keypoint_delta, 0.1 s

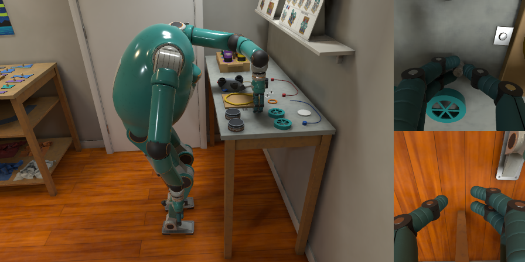R -136 1121 1007, -1 100 -1, -4 1 100, 30, tips 0 -24 145, 12 23 147, -12 23 147. L 251 589 1170, 1 100 -1, -4 1 100, 4, tips 0 13 145, 12 -7 146, -12 -10 146. Base. Camera 1435, -2 51 86, 100 4 0

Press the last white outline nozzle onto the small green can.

R500500500500500504500500495t500500500i500500500m500500500 L498482517500499496500499505t500495498i500502499m500505498 B500500500
